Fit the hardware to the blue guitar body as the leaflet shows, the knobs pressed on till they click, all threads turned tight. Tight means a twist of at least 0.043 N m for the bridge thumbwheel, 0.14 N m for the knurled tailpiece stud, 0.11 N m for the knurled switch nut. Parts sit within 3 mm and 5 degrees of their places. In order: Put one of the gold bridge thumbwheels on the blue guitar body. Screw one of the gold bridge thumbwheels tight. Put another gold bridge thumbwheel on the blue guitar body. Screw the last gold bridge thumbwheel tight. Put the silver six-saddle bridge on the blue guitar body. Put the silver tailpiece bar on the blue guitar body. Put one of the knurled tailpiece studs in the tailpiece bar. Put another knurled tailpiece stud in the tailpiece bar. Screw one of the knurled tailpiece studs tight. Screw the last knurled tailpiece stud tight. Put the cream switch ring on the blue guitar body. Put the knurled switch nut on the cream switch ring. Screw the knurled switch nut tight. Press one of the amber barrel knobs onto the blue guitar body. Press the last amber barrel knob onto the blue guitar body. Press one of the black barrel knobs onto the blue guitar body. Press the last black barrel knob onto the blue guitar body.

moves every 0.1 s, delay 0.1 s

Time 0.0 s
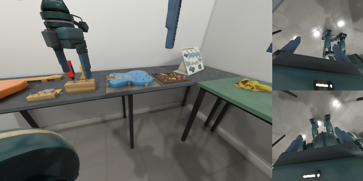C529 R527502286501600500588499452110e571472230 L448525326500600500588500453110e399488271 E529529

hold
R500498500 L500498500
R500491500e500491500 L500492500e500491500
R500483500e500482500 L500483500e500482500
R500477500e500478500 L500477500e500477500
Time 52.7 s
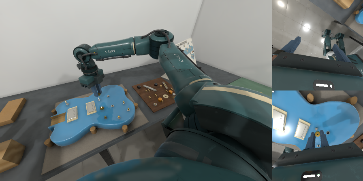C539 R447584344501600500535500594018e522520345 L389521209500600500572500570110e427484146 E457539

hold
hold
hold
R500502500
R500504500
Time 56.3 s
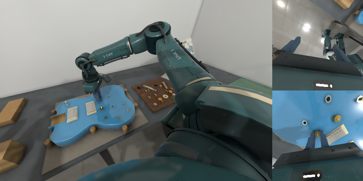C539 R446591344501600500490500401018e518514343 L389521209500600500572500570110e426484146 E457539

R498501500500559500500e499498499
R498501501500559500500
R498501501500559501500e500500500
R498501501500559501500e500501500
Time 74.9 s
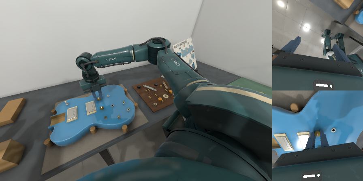C539 R446591344500600500586500550018e521526346 L389521209500600500572500570110e427484146 E457539

R500500500499559500500
R500500500499560500500
R500500500500560500500e498492498
R500500500500560500500
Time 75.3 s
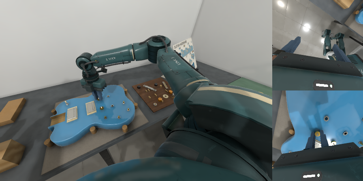C539 R446592344500600500594500465018e521525346 L389521209500600500572500570110e426484146 E457539

R500500500499559500500
R500500500499559500500
R500500500499560500500
R500500500500560499500e498493498
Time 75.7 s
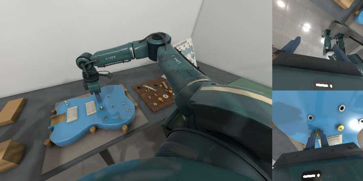C539 R446592344500600500533500406018e521522345 L389521209500600500572500570110e426484146 E457539

R500500500499560499500
R500500500499560500500e498491497
R500500500500560500500
R500500500500559500500
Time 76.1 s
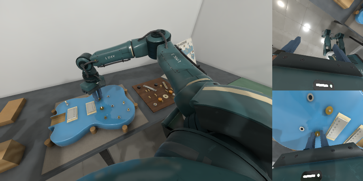C539 R446592344500600500448500415018e520519344 L389521209500600500572500570110e426484146 E457539

R500500500500559500500
R500500500499559500500
R500500500499560500500e496492497
R500500500499560499500
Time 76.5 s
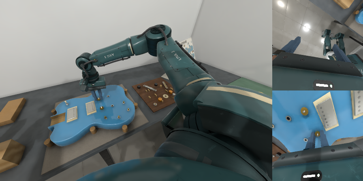C539 R446591344500600500401500485018e519516343 L389521209500600500572500570110e427484146 E457539

R500500500500560499500
R500500500500560499500
R500500500500560500500e495488494
R500500499499555500500
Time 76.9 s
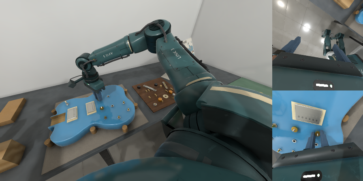C539 R446592344500600500426500568018e518513342 L389521209500600500572500570110e426484146 E457539

R500500499499535500500
R500500499500513500500
hold
hold
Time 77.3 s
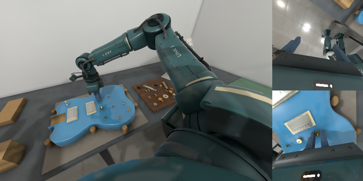C539 R446592344500600500471500596018e517509340 L389521209500600500572500570110e426484146 E457539

R500500499500500500510
R500500499500500500508
hold
hold
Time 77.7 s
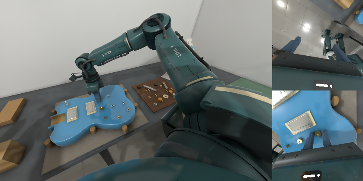C539 R446592343500600500471500596028e517509340 L389521209500600500572500570110e426484146 E457539

R500500501500496500500
R500500501500477500500
R500500500500457500500
R500501500500447500500
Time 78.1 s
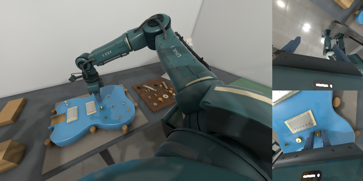C539 R446592344500600500458500591026e517510341 L389521209500600500572500570110e426484146 E457539

R500500500500445500500
R500500501501444500500
R500500501501445501500e502506503
R500500500500445500500
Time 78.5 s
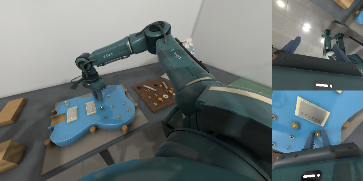C539 R446592344500600500406500533026e518515343 L389521209500600500572500570110e426484146 E457539

R500500500500445500500
R500500500500445500500
R500500500500444500500
R500500500501444501500e503505502
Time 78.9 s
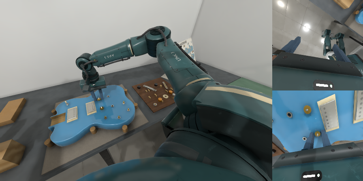C539 R446592344500600500411500454026e519518344 L389521209500600500572500570110e426484146 E457539

R500500500501445501500
R500500500500445500500
R500500500500445500500
R500500500500445500500e501504501
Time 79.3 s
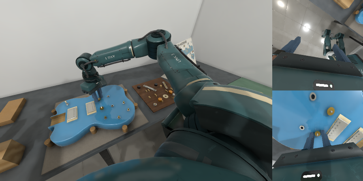C539 R446592344500600500473500404026e520521345 L389521209500600500572500570110e426484146 E457539

R500500500500444500500
R500500500500444500500
R500500500500445501500
R500500500501445501500e501503501
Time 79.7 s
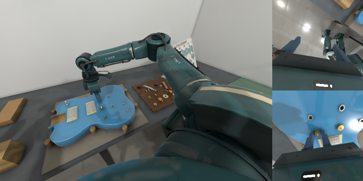C539 R446592344500600500552500415026e520523346 L389521209500600500572500570110e427484146 E457539

R500501500501449500474
R500500500500467500500
hold
R500500500500498500500
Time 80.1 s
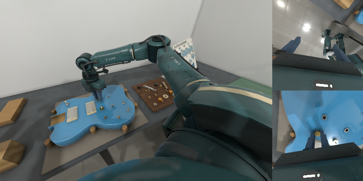C539 R446592343500600500594500467019e521524346 L389521209500600500572500570110e427484146 E457539

R500500500500504500500
R500500500500524500500
R500500500500545500500
R500500500500556500500e498492498
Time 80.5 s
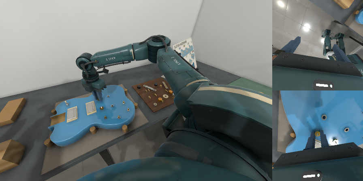C539 R446592343500600500589500455018e521524346 L389521209500600500572500570110e426484146 E457539

R500500500500558500500
R500500500500558499500
R500500500499558500500
R500500500499558500500
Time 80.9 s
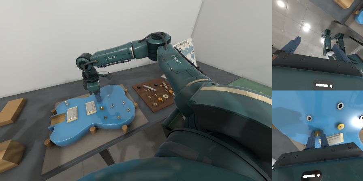C539 R446592344500600500527500404018e520522345 L389521209500600500572500570110e426484146 E457539

R500500500499557500500e498493498
R500500500499558500500
R500500500500558500500
R500500500499558500500
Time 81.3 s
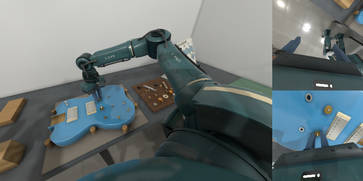C539 R446592344500600500445500417018e520519345 L389521209500600500572500570110e427484146 E457539

R500500500499558500500e497491497
R500500500499558499500
R500500499500559500500
R500500500500559500500
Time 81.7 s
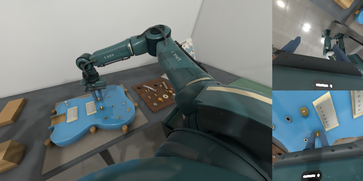C539 R446592344500600500401500487018e519516343 L389522209500600500572500570110e426484146 E457539

R500500500500555500500
R500500500499535500500
hold
R500500500500503500500
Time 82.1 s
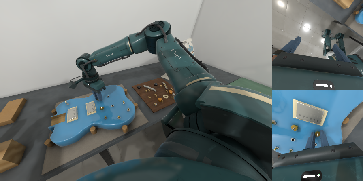C539 R446592344500600500417500555018e518514342 L389522209500600500572500570110e426484146 E457539

hold
hold
R500500500500517500500
R500500500500532500500e497492496
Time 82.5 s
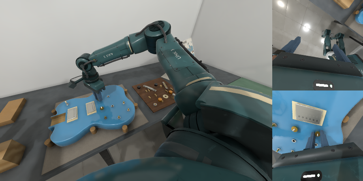C539 R446592343500600500418500557018e518514342 L389522209500600500572500570110e426484146 E457539

R500500500500525500500
hold
hold
hold
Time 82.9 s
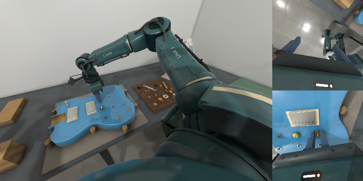C539 R446592344500600500439500579018e517511341 L389521209500600500572500570110e427484146 E457539

R500500500500500500510
R500500500500500500509
hold
hold
